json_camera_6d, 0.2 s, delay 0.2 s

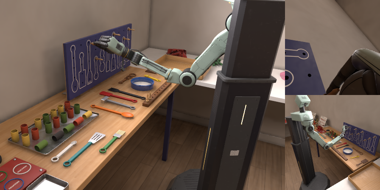R -278 -311 1625, -92 -24 31, -20 -37 -90, 0, tips 19 43 148, 22 65 150, 8 53 77, -13 51 68. Base. Camera 744, 5 -91 -42
{"arm": {"position": [-0.278, -0.311, 1.625], "rotation": [-0.336, 0.894, -0.295, -0.202, -0.375, -0.905], "gripper": 0.000, "thumb": [0.019, 0.043, 0.148], "index": [0.022, 0.065, 0.150], "middle": [0.008, 0.053, 0.077], "ring": [-0.013, 0.051, 0.068]}, "base": [0.000, 0.000, 0.000]}

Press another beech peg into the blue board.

{"arm": {"position": [-0.288, -0.312, 1.632], "rotation": [-0.330, 0.896, -0.298, -0.197, -0.374, -0.906], "gripper": 0.000, "thumb": [0.021, 0.055, 0.144], "index": [0.024, 0.053, 0.145], "middle": [0.008, 0.053, 0.077], "ring": [-0.013, 0.051, 0.068]}, "base": [0.000, 0.000, 0.000]}
